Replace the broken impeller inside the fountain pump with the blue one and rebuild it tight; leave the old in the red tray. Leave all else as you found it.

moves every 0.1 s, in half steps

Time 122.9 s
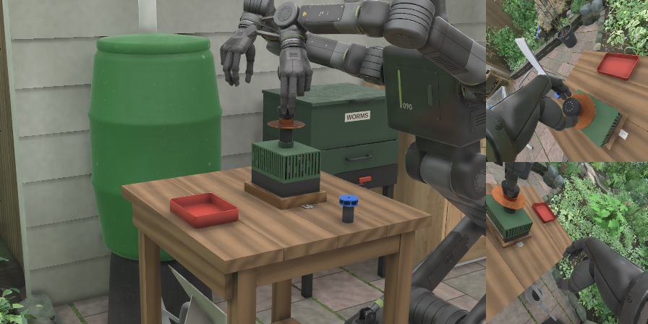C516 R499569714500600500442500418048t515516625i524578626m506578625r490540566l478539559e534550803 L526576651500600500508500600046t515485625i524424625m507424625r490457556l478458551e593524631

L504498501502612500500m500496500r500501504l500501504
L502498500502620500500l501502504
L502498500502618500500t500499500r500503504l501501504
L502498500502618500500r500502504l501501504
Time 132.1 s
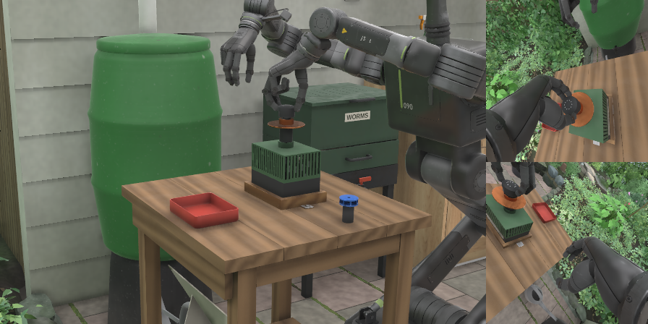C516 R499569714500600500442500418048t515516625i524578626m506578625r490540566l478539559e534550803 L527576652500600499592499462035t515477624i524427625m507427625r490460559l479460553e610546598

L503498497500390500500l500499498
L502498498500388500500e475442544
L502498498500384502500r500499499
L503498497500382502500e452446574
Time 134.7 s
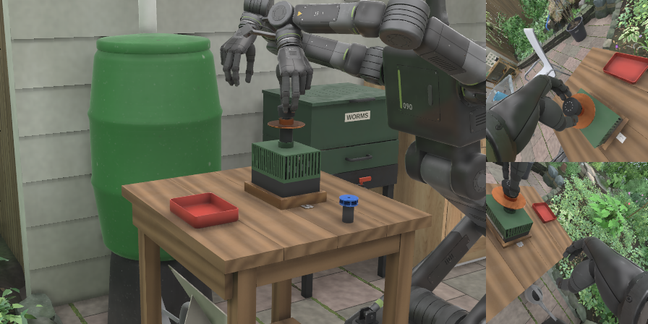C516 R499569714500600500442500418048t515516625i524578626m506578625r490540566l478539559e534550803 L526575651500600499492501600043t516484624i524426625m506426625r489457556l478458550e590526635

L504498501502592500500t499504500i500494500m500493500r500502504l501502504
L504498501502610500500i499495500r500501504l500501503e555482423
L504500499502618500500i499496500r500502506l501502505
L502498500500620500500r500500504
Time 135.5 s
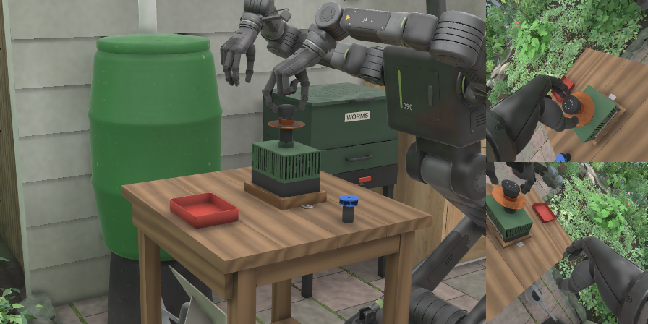C516 R499569714500600500442500418048t515516625i524578626m506578625r490540566l478539559e534550803 L527575651500600499600500509052t515486624i523420625m506420625r490459564l479461558e610532603

L502498498502608500500r500500501
L500498500502604500500r500501501
L500498500502606500500e473592489
L502498500502608502500r500501501e449594511
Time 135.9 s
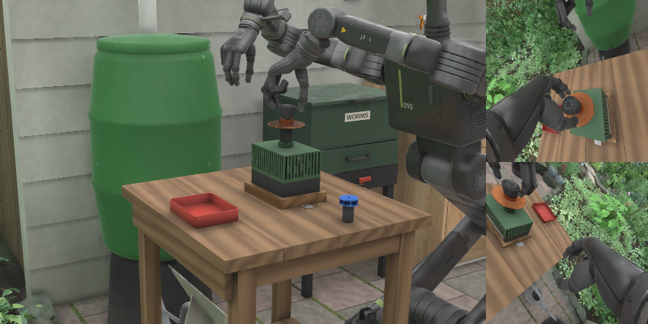C516 R499569714500600500442500418048t515516625i524578626m506578625r490540566l478539559e534550803 L526575652500600500581499441052t515486624i523420625m506420625r490459565l479461560e610545598

L502500498500610500500
L504500499500604502500
L504496501500590502500
L504498501500570500500e457496546
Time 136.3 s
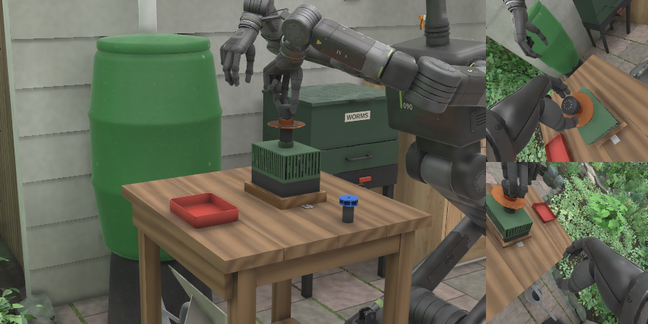C516 R499569714500600500442500418048t515516625i524578626m506578625r490540566l478539559e534550803 L527575651500600500534500406052t515486624i523420625m506420625r490460566l479461560e599555605

L502498500500552500500
L502498498500528500500
hold
hold
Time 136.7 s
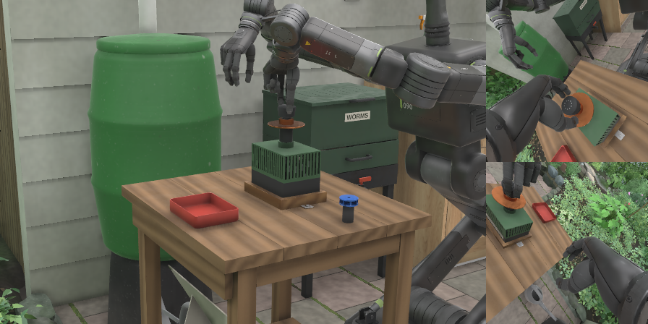C516 R499569714500600500442500418048t515516625i524578626m506578625r490540566l478539559e534550803 L526575651500600501510500401052t515486624i523420625m506420625r490460566l479461560e595554610

L504498499
Lt500499500
Lt500494500i500506500m500506500
Lt500489500i500511500m500511500
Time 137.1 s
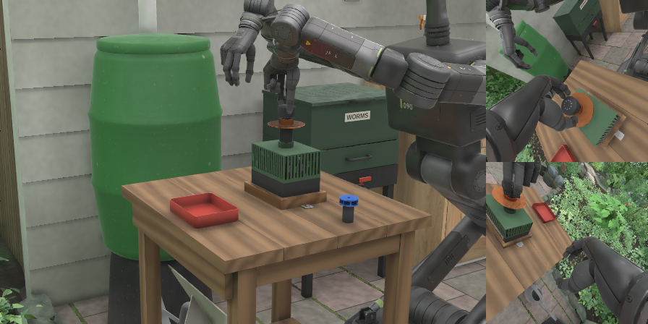C516 R499569714500600500442500418048t515516625i524578626m506578625r490540566l478539559e534550803 L526575652500600500511500401045t515483625i523423625m506423625r490460566l479461560e595554610

Lt500497499i500501500m500501500
Lt500491498i500503499m500502499r500500498l500499498
Lt501485497i499506499m500506498r500500497l501500497
Lt501482496i499508499m500508498r500500497l501500497
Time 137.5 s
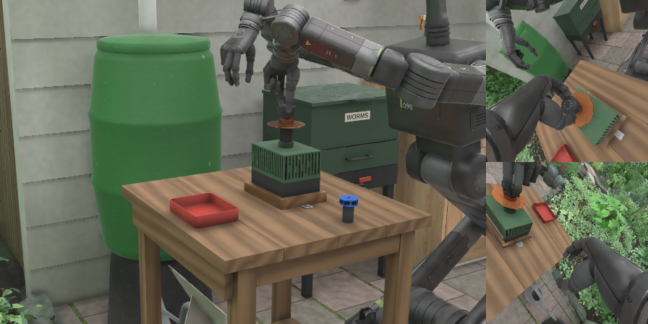C516 R499569714500600500442500418048t515516625i524578626m506578625r490540566l478539559e534550803 L526576651500600500511500401036t515477624i523426625m506426625r490460564l479461557e595554610

L504496499498490500500t501482496i499509499m500509498r500500497l501499497
L504498499498474500500i499510499m500510498r500500497l501499497
L504498499500452502500t502482496r500500497e535496462
L503498497500432502500i499510498r500499497l500500498
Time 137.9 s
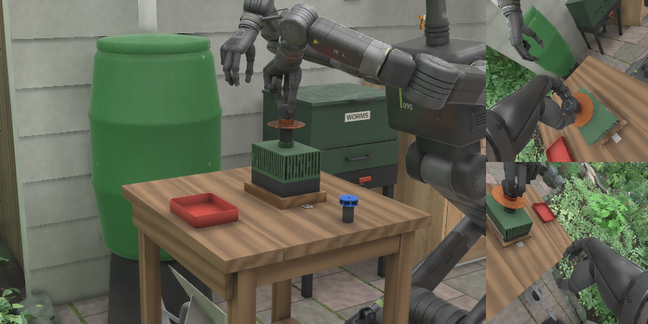C516 R499569714500600500442500418048t515516625i524578626m506578625r490540566l478539559e534550803 L527575652500600500532500405036t515477624i524427625m506426625r490460560l479460554e598554606

L503498497500414500500
L502498498500400500500r500499497l500500498
L502498498500392500500e549458471
L502498498500392502500
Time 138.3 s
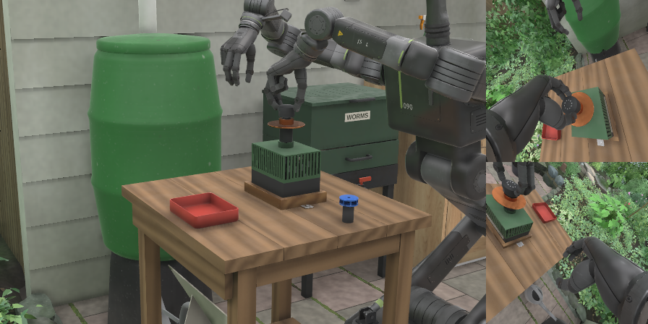C516 R499569714500600500442500418048t515516625i524578626m506578625r490540566l478539559e534550803 L527575652500600500584499446035t516477624i524427625m506426625r490459557l479460552e609549598

L503498497500394502500r500499499l500499499
L502498498500390500500
L501498496500386500500e484436538
L501498496498386500500r499499499l500499499
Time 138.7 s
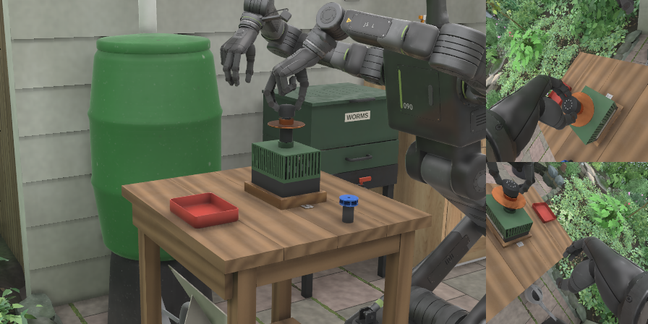C516 R499569714500600500442500418048t515516625i524578626m506578625r490540566l478539559e534550803 L527575652500600500598500518035t517477624i524427625m506427625r490458556l478459551e610538601

L501498496498382500500
L501498496500382500500e442454584
L503498495500380500500
L503496495500382500500e443466598
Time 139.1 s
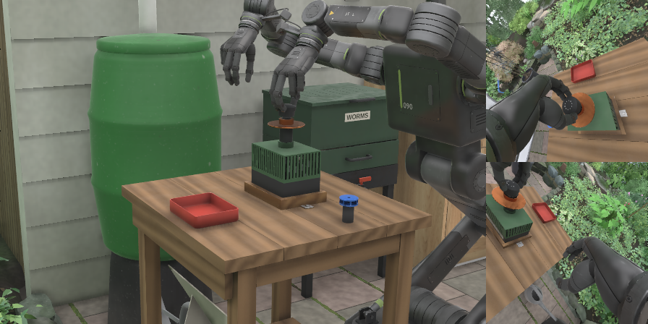C516 R499569714500600500442500418048t515516625i524578626m506578625r490540566l478539559e534550803 L526575652499600500556500583035t517478624i524428625m506428625r490457556l478458550e601528615

L503498497500386498500e452458610
L503494497498396498500
L503492497498412500500t499480495i499507499m500506498e456510573
L505494495500432500500e463526547
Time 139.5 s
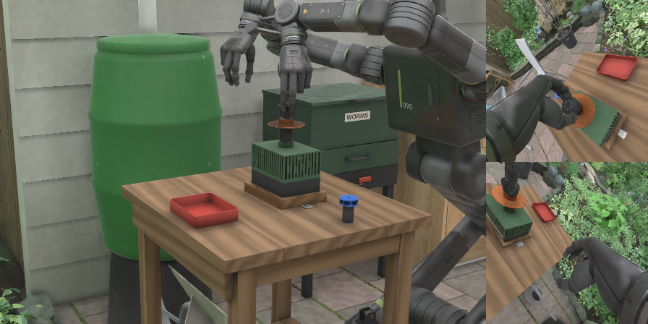C516 R499569714500600500442500418048t515516625i524578626m506578625r490540566l478539559e534550803 L526574652499600499493501600036t515478624i524428625m506428625r490457556l478458550e592525632

L505496497502452500500e477512538
L505496497500474498500
hold
hold
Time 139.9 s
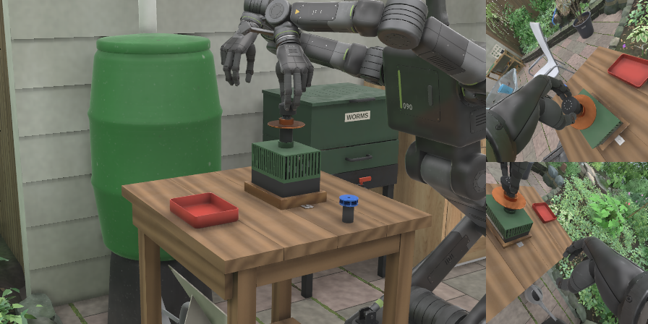C516 R499569714500600500442500418048t515516625i524578626m506578625r490540566l478539559e534550803 L527574651500600499477501597036t514478624i524427625m506427625r490457556l478458550e589526637

L502500502502502500500
hold
hold
R506498491 L502496502t502482496i499509498m500509498
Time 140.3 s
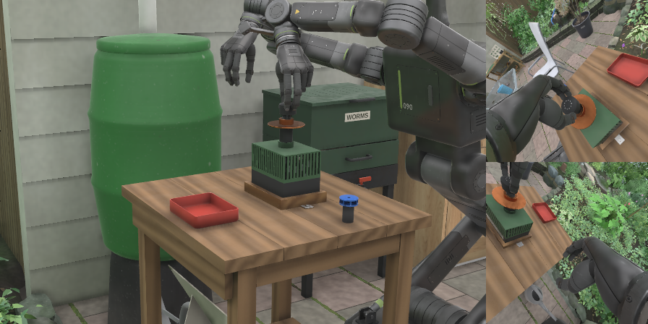C516 R499569714500600500442500418048t515516625i524578626m506578625r490540566l478539559e534550803 L526574651500600500478500598036t514477624i524427625m506426625r490457556l478458550e589526637

R512496481 L504492501
R519496465 L507480496500502500500
R525494452 L517470486500506500500e516478490
R531496436 L540474465500516500500e541462461
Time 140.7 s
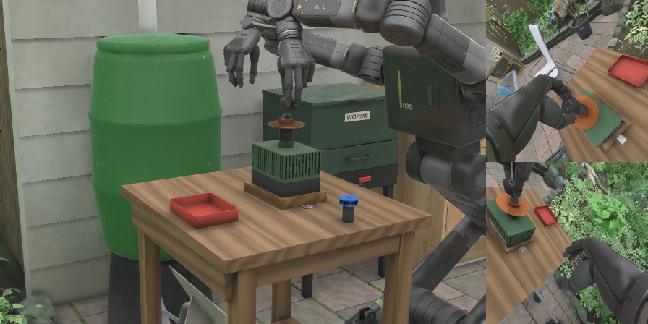C516 R502569707500600500442500418048t515516625i524578626m506578625r490540566l478539559e531549799 L528570650500600499481500598036t515478624i524427625m506426625r490457556l478458550e591524636

R536496427 L562490446500524500500e561460430
R538496420 L574512433500532500500
R538494420500498500500 L570532436500536500500t503481495
R535498425 L558550447500540500500
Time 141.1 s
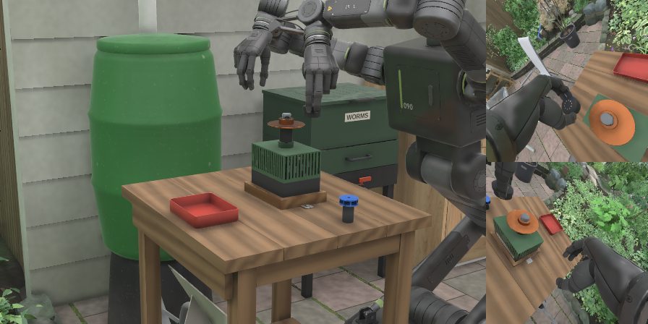C516 R509568691500600500443500418048t515516625i524578626m506578625r490540566l478539559e527545787 L541574638499600499503501600035t515477624i524427625m506427625r490457556l478458550e604519620

R535500425e486476435 L549560459500540500500
R535500425 L538566469500540500500
R537498423 L533570474500540498500
R539500422 L526576478500540498500e532536450
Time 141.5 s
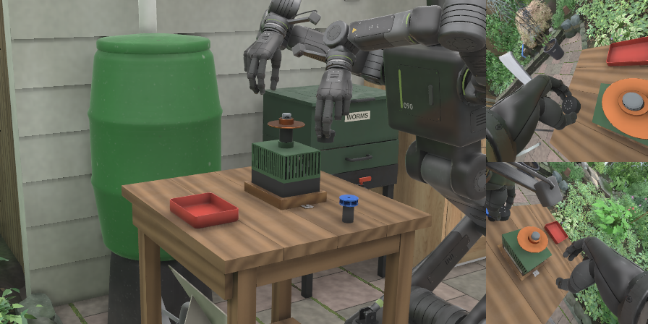C516 R516569676500600500443500418048t515516625i524578626m506578625r490540566l478539559e524541774 L548588631500600499531501595035t516477624i524427625m506427625r490457556l478458550e614524606

R539502422 L521580481500540500500e528534459
R541506416 L516584486500538500500
R544512407 L512588491500538500500
R541522414 L509596494502538500500
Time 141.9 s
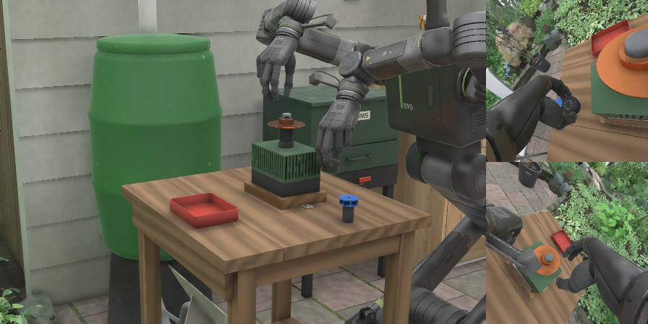C516 R523571659501600500443501418048t515516625i524578626m506578625r490540566l478539559e524538758 L551605629500600499555501584035t516477624i524427625m506427625r490457556l478458550e618532598

R531530434e503498438 L505600497502538500500
R519540463 L504590499500530500500
R508546488 L502572502498522502500e497536488
R502540502 L500548502500512502500
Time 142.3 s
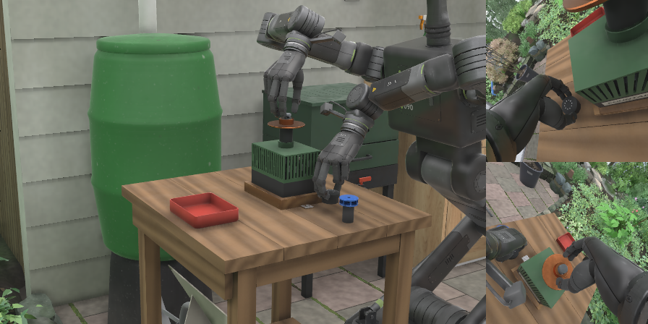C516 R527579651500600500443501418048t515516625i524578626m506578625r490540566l478539559e524540749 L551622628500600500570500572035t516477624i524427625m506427625r490457556l478458550e619542593

R501528504 L501530504
R503518503 L500518502
R502510502 L500510500t501482495
R500502502
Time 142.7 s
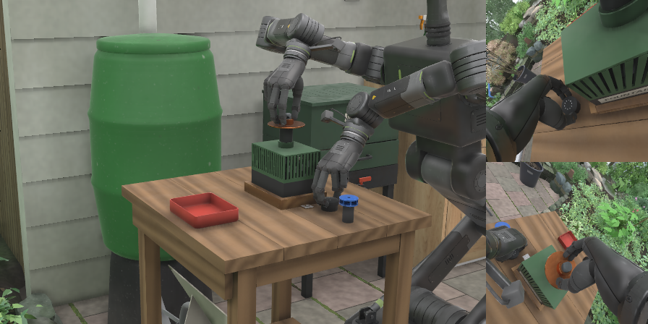C516 R527583652500600500443500418048t515516625i524578626m506578625r490540566l478539559e523542749 L551626628500600500570500571035t516478624i524427625m506427625r490457556l478458550e618545593

hold
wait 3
R498498502
hold
hold
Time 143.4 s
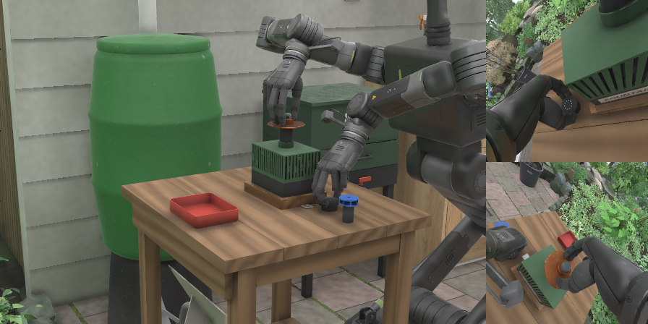C516 R526583652500600500443500418048t515516625i524578626m506578625r490540566l478539559e523542750 L551626628500600500570500571035t516478624i524427625m506427625r490457556l478458550e618545593

hold
Rt500503500i500497500m500497500 Lt500486497i499507499m500506498
Rt500505500i500494500m500495500 Lt500495499i500502499m500502499
Rt500505500m500495500 Lt500501500i500499500m500499500
Rt500505500i500494500m500495500 Lt500501500i500499500m500499500
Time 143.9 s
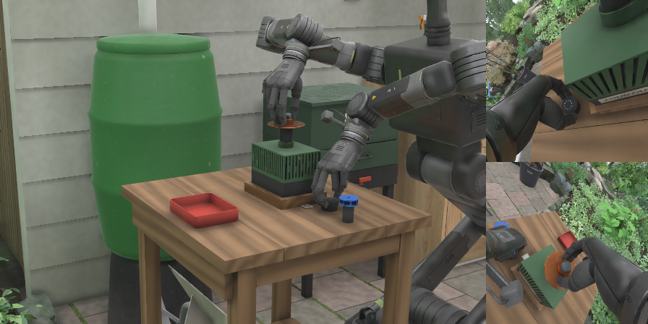C516 R526583652500600500443500418038t515520625i524573626m506573625r490540566l478539559e523542750 L551626628500600500570500571038t516479624i524426625m506426625r490457556l478458550e618545593

Rt500504500i500494500m500495500 Lt500501500i500498500m500498500
Rt500504500i500494500m500495500 Lt500502500i500498500m500498500
Rt500505500m500495500 L502498502t500506500i500494500m500494500r500501502l500501501
Rt499500500i500499500m500495500 Lt500507500i500494500m500494500l501503503
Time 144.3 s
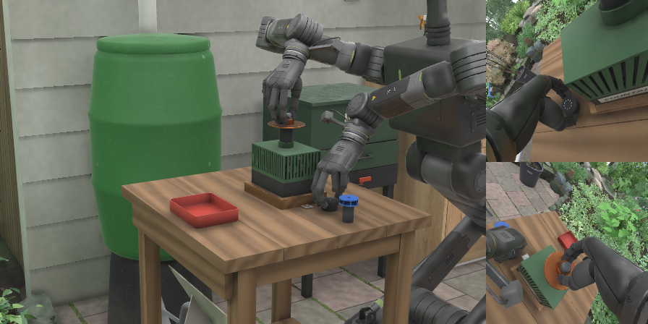C516 R526583652500600500443500418030t515523625i524568626m506568626r490540566l478539559e523542750 L551626628500600500570500571047t516483624i524421625m506421625r490458557l478459551e618545593

Rt500507498i499495498m500497498r500500499 Lm500496500r500500505l500501504
Rt501515496i499491497m500494497r500500497l501500497 Lr500501504l501501503
Rt501516496 Lt499501500r501503504l501500505
Rt501514497r500500497 L500490502r500501505
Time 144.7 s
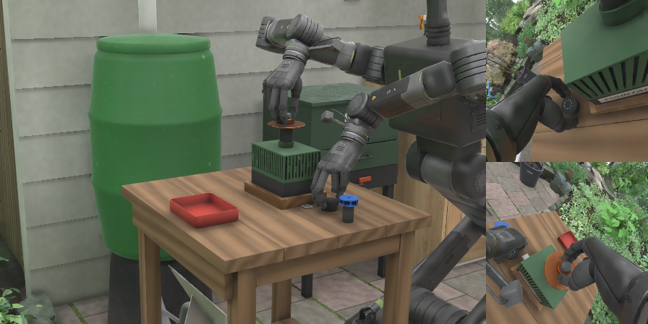C516 R526583652500600500443500418028t515525624i524567625m506568625r490540563l479539557e523542750 L551626628500600500570500571053t515487624i524419625m506419625r490460562l479461557e618545593

Rm500494498r500500497l501501498 L502480502l500500504
R500492502t501514497r500500497l501501498 L502464502498502500500r500499503l500500502
R500486502m500493498r500500497l500500498 L502450502498504500500
R502472502t501515496i498492498r500500497l500500498e502494498 L500436502500510500500e524464499
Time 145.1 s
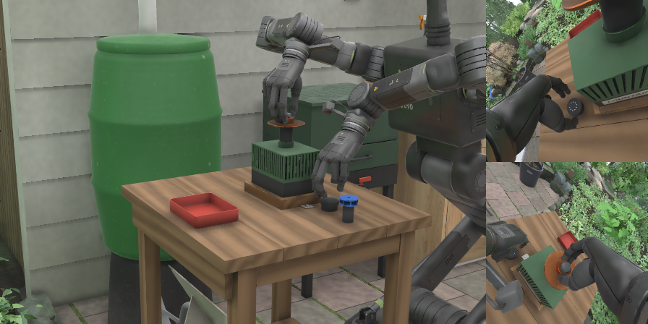C516 R526582652501600500443500418028t515525624i524567625m506568625r490540560l479540555e523542750 L551620628500600499571501570054t515487624i524419625m506419625r490460566l478461559e620542593

R503460503l500500498e505482497 L499426504500514500500
R500446502t502517496i499491498m500492497r500501498l500501498 L497420505500518500500
R492442502500500502500t502518495i499490498m500491497l500501498 L495418507500522500500
R469454500500502502500t501519494i498489497r499501499 L494420509500524500500
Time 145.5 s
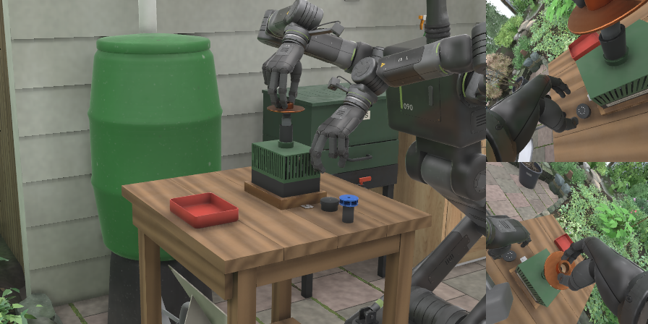C516 R525572652500600500443500418027t516525624i524567625m506568625r490541558l479541552e525538749 L551604629500600500580501560054t515487624i524419625m506419625r490460566l478461559e627535592

R440474498500506500500r499501499l500501499 L488422513500526500500e525470503
R413498496500508500500 L483428516500526500500e516472507
R397514495500510500500 L480432521500526500500
R393528496500512500500r500501499 L477438527500526500500
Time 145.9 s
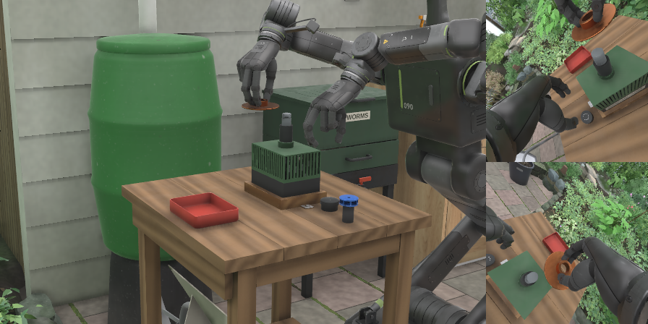C516 R510572651500600501439500421027t515525624i524567625m506568625r490541557l478542551e524539748 L548591632500600500589500547054t515487624i524419625m506419625r490460566l478461559e630529593

R393536496498514500500 L474438530500526500500
R399542495498514502500 L468442533500526500500
R403548494498514502500e498528472 L461446539500526500500
R407558495500514502500 L451452549500528500500
